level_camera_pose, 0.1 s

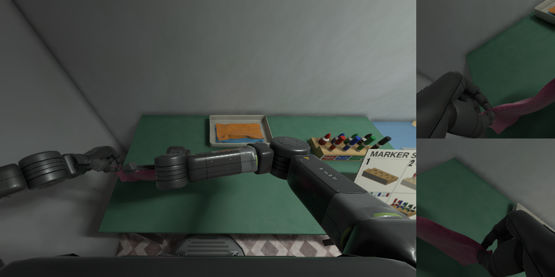R -118 518 272, -8 100 2, -5 -2 100, 0, tips 16 40 123, 16 55 124, 7 45 63, -10 43 56, -22 42 51. L -323 519 272, 13 99 1, 1 1 -100, 0, tips 17 -41 123, 18 -56 124, 7 -45 63, -10 -43 56, -22 -42 51. Base. Head 0 52. Camera 678, 0 79 62, 100 0 0
R470630318492600502495498600000t500500500i500500500m500500500r500500500l500500500 L419630318513599501501501400000t500500500i500500500m500500500r500500500l500500500 B500500500 E500500

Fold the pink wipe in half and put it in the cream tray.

Rt501515494i502486494m500499501l501499501 Lt501485494i501514494
